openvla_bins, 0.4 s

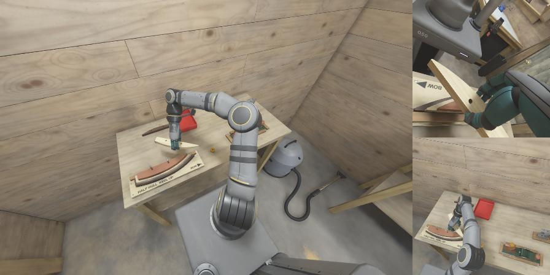R -133 33 650, 0 63 78, -13 77 -63, 28, tips 14 16 104, 18 57 105, 4 57 105. Base. Camera 1554, 0 -63 -77

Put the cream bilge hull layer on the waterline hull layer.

96 154 107 129 80 68 41 128 128 128 128 128 128 128 128 128 128 128 128
